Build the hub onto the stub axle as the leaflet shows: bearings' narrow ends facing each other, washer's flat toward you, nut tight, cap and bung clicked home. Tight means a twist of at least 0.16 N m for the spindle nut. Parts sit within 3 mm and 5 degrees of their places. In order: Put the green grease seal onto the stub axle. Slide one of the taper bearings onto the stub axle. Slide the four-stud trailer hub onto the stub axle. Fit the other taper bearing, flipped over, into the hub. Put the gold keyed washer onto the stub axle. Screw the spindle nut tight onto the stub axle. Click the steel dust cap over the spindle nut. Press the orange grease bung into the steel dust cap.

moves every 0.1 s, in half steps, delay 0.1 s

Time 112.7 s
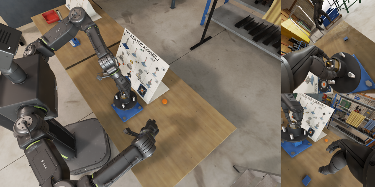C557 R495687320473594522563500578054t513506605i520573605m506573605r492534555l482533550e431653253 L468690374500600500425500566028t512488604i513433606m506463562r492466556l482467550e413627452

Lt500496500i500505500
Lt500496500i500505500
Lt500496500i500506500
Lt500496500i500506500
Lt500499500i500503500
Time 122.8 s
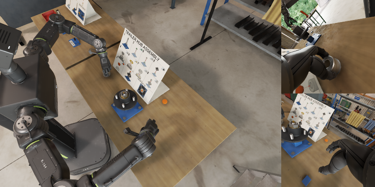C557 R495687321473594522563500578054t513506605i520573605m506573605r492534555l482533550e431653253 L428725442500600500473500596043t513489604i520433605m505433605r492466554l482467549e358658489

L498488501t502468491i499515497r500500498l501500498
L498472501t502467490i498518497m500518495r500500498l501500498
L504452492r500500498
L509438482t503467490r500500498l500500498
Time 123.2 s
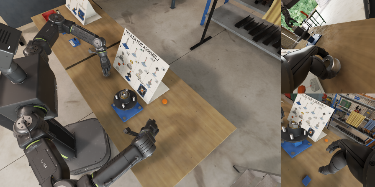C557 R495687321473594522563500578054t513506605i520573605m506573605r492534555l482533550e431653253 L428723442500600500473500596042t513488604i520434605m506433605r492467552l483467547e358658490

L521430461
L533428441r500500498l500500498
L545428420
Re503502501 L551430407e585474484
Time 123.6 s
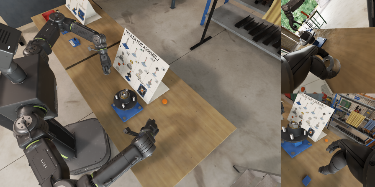C557 R495687321473594522563500578054t513506605i520573605m506573605r492534555l482533550e431653253 L433710434500600500473500596042t512488605i520434605m506433605r492467550l482467545e364655489

L555432399m499517495r499499498l500499499e594470479
L554432398e598468472
L556432397e603468462
L556432397e599466456
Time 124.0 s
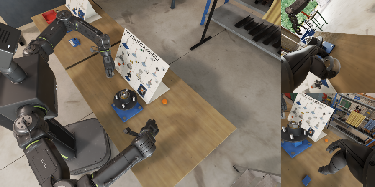C557 R495687321473594521563500578054t513506605i520573605m506573605r492534555l482533550e431653253 L443699417500600500473500596042t512488605i520434605m505433605r491466548l482466544e380650485

L557434399r500499499l500499499e597460449
L556434397
L557434399
L557432399
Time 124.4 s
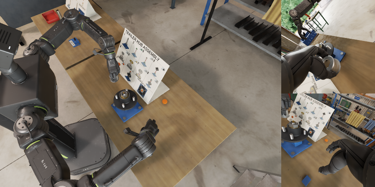C557 R495687320473594522563500578054t513506605i520573605m506573605r492534555l482533550e431654253 L453688400500600500473500596042t512488605i520434605m505433605r492465547l482465543e396643475

L555434399
L553436400e574462418
L549442408e566466419
L546450417e553470425
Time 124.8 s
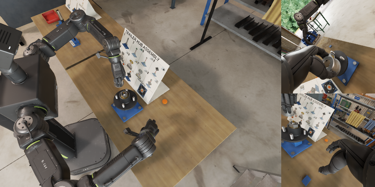C557 R495687320473594522563500578054t513506605i520573605m506573605r492534555l482533550e431654253 L462678383499600500473500596042t512488605i520434605m505433605r492465547l482465543e409637462

L535472436
L525496456
L513508477r500499500
L506508492
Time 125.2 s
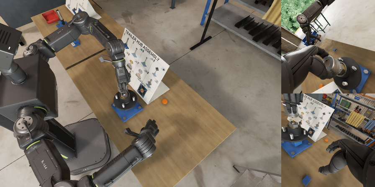C557 R495687320473594522563500578054t513506605i520573605m506573605r492534555l482533550e431653253 L468675374500600500473500596042t512488605i520434605m505433605r492465547l482465543e415635453

hold
hold
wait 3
L497498503
L495498504
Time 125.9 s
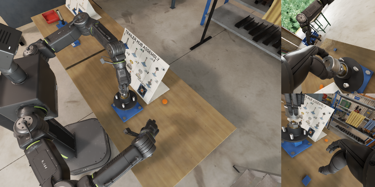C557 R495687320473594522563500578054t513506605i520573605m506573605r492534555l482533550e431653253 L468676374500600500473500596042t512488605i520434605m505433605r492464547l482465543e415636453

hold
hold
hold
L496504499
L496510499501500502500
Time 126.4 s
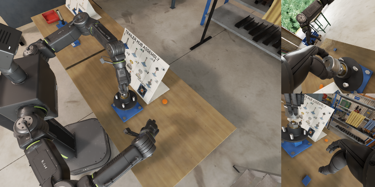C557 R495687320473594522563500578054t513506605i520573605m506573605r492534555l482533550e431653253 L468676374500600500473500596042t512488605i520434605m505433605r492464547l482465543e415636453

L496520499
L496528499
L496536501
L496540501
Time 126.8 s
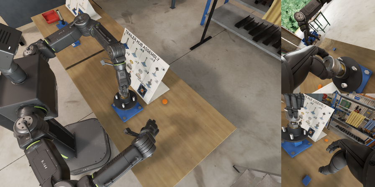C557 R495687320473594522563500578054t513506605i520573605m506573605r492534555l482533550e431653253 L467680374499600500473500596042t512488605i520434605m505433605r492464547l482465543e416638453

L498538501
L498534501e504514499
L496528501e504514499
L496522501e502508499
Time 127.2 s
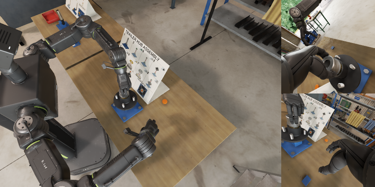C557 R495687320473594522563500578054t513506605i520573605m506573605r492534555l482533550e431653253 L467686373499600500473500596042t512488605i520434605m505433605r492464547l482465543e416640454

L496518501
L496516501
L498514501
L498516501
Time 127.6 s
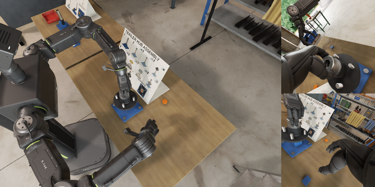C557 R495687320473594522563500578054t513506605i520573605m506573605r492534555l482533550e431653253 L467688374500600500473500596042t512488604i519434605m505433605r492464547l482465543e416641454

hold
hold
L497512503
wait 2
L497502503
L497492503
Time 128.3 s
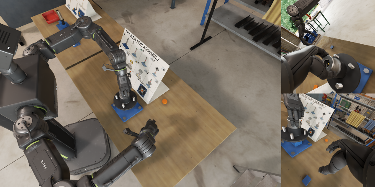C557 R495687320473594522563500578054t513506605i520573605m506573605r492534555l482533550e431653253 L467689373500600500473500596042t512488604i519434605m505433605r492464547l482465543e416642454

L498492501
L496492501
L496494501
hold
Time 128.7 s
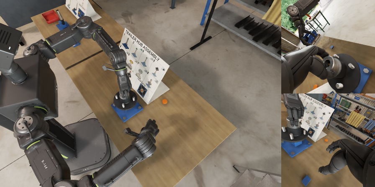C557 R495687320473594522563500578054t513506605i520573605m506573605r492534555l482533550e431654253 L467688374499600500473500596042t513488604i520434605m505433605r492464547l482465543e416641454

hold
R507506521497506497500t500501500i500499500 L496496501t501482497i499509499m500509499
R519514544494512496500t500509500i500496500m500496500r500500499 Lt500499500i500500501m500501500
R532524570492518494500t500502500i500498500m500498500r499500500 Lt500501500i500499500m500499500
R539530586489522493500t500506500i500497500m500496500 Lt500501500i500499500m500499500
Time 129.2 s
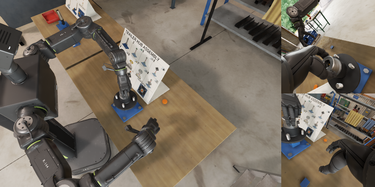C557 R498689326476595521567501574047t513510605i520570605m506571605r492534555l482533550e434654256 L467688373499600500473500596045t512490605i520432606m505432606r492464547l482465543e416641454

R548536600487526492500t500499500i500499500m500498500 Lt500501499i500498499m500498499
R554540611485530488500e566496577 L499496503t500502500i500497500m500498500
R556542618485532488500e571494592 L499476503t500509500i500492500m500492500r500500502l500500501
R557542620485532486500e566490604 L497454505498498501500t500509500i500492500m500491500r500501503l501502503
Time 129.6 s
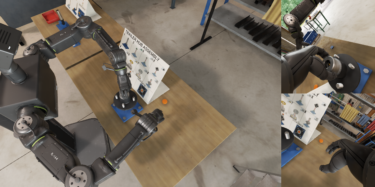C557 R507696343483597516578504563046t513510605i520569605m506569605r491534555l482533550e444653267 L468687374499600500473500596052t512493604i520428606m505428606r492464547l482465543e416641454

R557542620485532486500r501500500 L490434520496494501500t500506500i500495500m501494500r500502504l500502505
R557542620485532486500 L485430543495486504500m501499500r500501505l500501502
R557544620485532486500 L475444576494478506500l500500501e450476559
R556544618485532486500 L469464603492470509500t500499500r500500503l501500501e434486575
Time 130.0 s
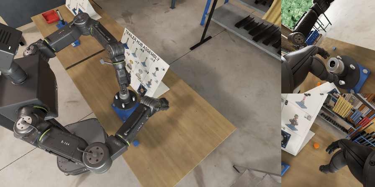C557 R518703362491599510588503548047t513510605i520569605m506569605r492534555l482533550e454653287 L466677379498600498466501594063t512499604i520423606m506423606r492466553l482467547e412636459

R554546611485530488500 L464482621492466509500l500500501e419498586
R548548600485528488500 L463494628491466509500r500500502l500500501e411512587
R535552575488524489500 L461500631491466511500l500500501e403516583
R520554548491520491500 L461502629491466511500r500500501l500500501
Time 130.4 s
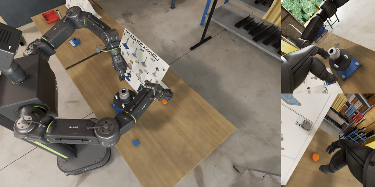C557 R527711379497600502594502533047t513510605i520569605m506569605r492534555l482533550e458656311 L460675400494599491449504586062t512498604i520423606m506423606r492466555l482467548e397637473

R508540523 L461504629491464511500l500500501
R502524506498508494500 L460504627493464511500l500500501
R500508500 L461504629493464511500
L461504629493464511500l501500501e405520538
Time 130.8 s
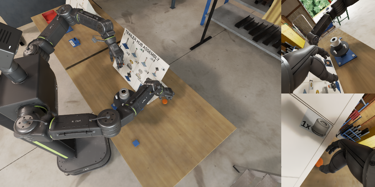C557 R528716381500600500596500527047t513510605i520569605m506569605r492534555l482533550e458659317 L454675421491598485432505573062t512498604i520423606m506423606r492466555l482467549e380641484

L463504630491464511500e407518531
L463504630491466511500
L463504628491466511500
L461504629493466511500
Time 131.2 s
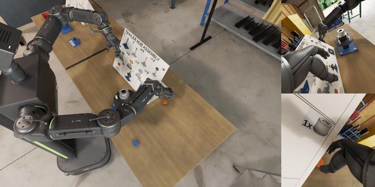C557 R528717382500600500596500527047t513510605i520569605m506569605r492534555l482533550e458659317 L449676440489597478420505560062t512498604i520423606m506423606r492466555l482467550e368643488

L462504626493464511500
L461504625493466511500
L464504615492468509500
L468502601494472508500
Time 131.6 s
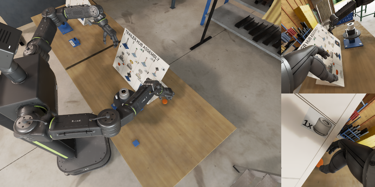C557 R528717382500600500596500527047t513510605i520569605m506569605r492534555l482533550e458659317 L442676463489595470409502540062t512498604i520423606m506423606r492466555l482467550e353648490

L478502568
L488500534499490504500
hold
hold
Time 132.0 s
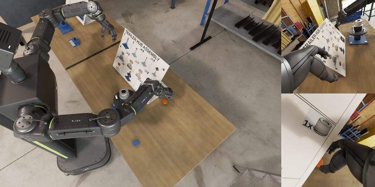C557 R528717382500600500596500527047t513510605i520569605m506569605r492534555l482533550e458659317 L439677472489594467405500532062t512498604i520423606m506423606r492466555l482467550e350649490

hold
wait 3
R499498496 L500498494
R498498494
L500498494
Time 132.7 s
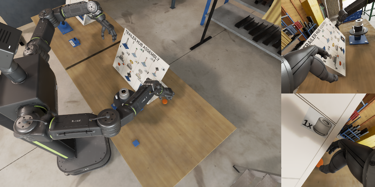C557 R528717382500600500596500527047t513510605i520569605m506569605r492534555l482533550e458659317 L439677472489594467405500532062t512498604i520423606m506423606r492466555l482467550e350649490

hold
hold
hold
R497518497500490500500
R499536496498480501500
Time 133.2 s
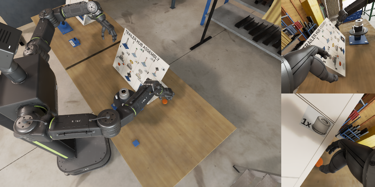C557 R528717381500600500596500527047t513510605i520569605m506569605r492534555l482533550e458659316 L439677471489594467405500532062t512498604i520423606m506423606r492466555l482467550e350649490

R499550496498476501500
R499550496500476500500
R497542497500480500500
R497532497500484500500
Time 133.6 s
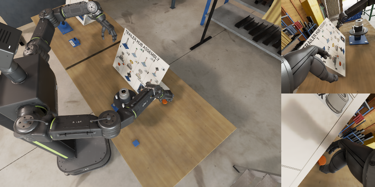C557 R528723381500600499593500538047t513510605i520569605m506569605r492534555l482533550e458663317 L439677471489594467405500532062t512498604i520423606m506423606r492466555l482467550e350649490

R497520497500490500500
hold
R497502499
hold
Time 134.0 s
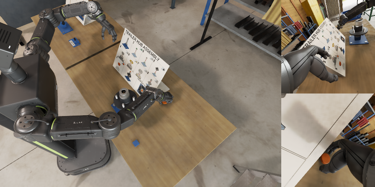C557 R528728381500600499589501545047t513510605i520569605m506569605r492534555l482533550e457666317 L439677471489594467405500532062t512498604i520423606m506423606r492466555l482467550e350649490

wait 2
Rt500505500i500495500m500495500
hold
Ri500495500m500495500
Rt500504500i500495500m500495500
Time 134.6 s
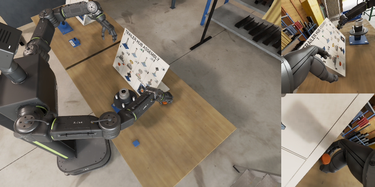C557 R528728381500600499589500545039t513513605i520565605m506565605r492534555l482533550e457666317 L439677471489594467405500532062t512498604i520423606m506423606r492466555l482467550e350649490

Rt500504500i500495500m500495500
Rt500504500i500495500m500495500
Rt500505500i500495500m500495500
Rt500505500i500495500m500495500
